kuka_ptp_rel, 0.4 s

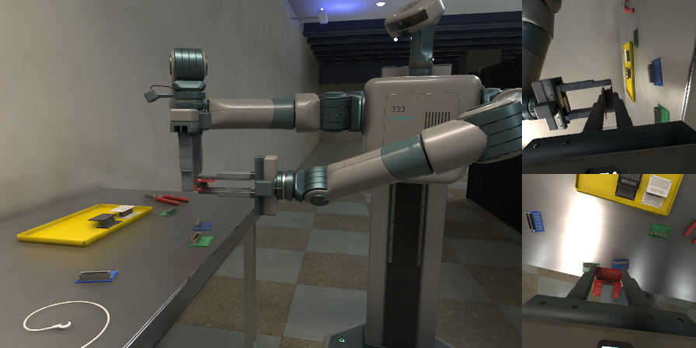R joints 81 77 -63 109 94 -108 -68, 486 -513 117, 0 0 -100, -98 -18 0, 59. L joints 87 -17 -112 85 -43 -31 -134, 480 -486 116, 18 -98 0, 0 0 -100, 20. Torso joints 613. Camera 1214 -126 274, -94 -29 -17, -29 96 0

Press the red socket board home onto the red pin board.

R: PTP_REL {A1 -0.15, A2 -0.07, A3 -0.09, A4 -0.23, A5 -0.13, A6 0.06, A7 -0.15}
R: GRIP(73.9)
L: PTP_REL {A1 -0.11, A2 0.02, A3 0.03, A4 -0.14, A5 -0.19, A6 0.12, A7 0.09}
L: GRIP(0.0)
